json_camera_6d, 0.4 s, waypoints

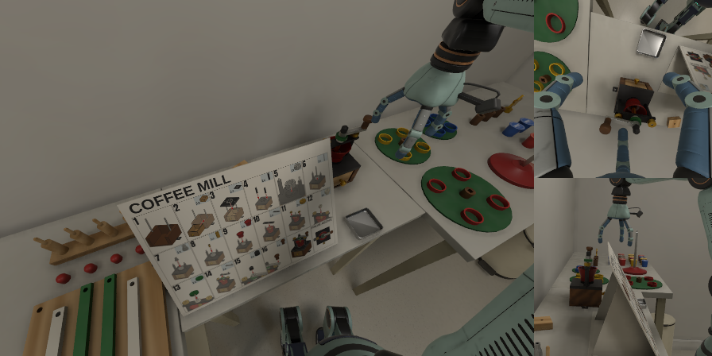R 315 -105 469, 0 61 79, -99 8 -6, 123, tips 0 -70 147, 60 35 147, -60 35 147. Camera 557, 0 -61 -79
{"arm": {"position": [0.315, -0.105, 0.469], "rotation": [0.104, 0.785, -0.611, -0.995, 0.082, -0.063], "gripper": 0.123, "thumb": [0.000, -0.070, 0.147], "index": [0.060, 0.035, 0.147], "middle": [-0.060, 0.035, 0.147]}}

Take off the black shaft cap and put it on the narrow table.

{"arm": {"position": [0.261, -0.146, 0.489], "rotation": [0.395, 0.725, -0.564, -0.919, 0.310, -0.246], "gripper": 0.094, "thumb": [0.000, -0.059, 0.146], "index": [0.044, 0.026, 0.146], "middle": [-0.044, 0.026, 0.146]}}
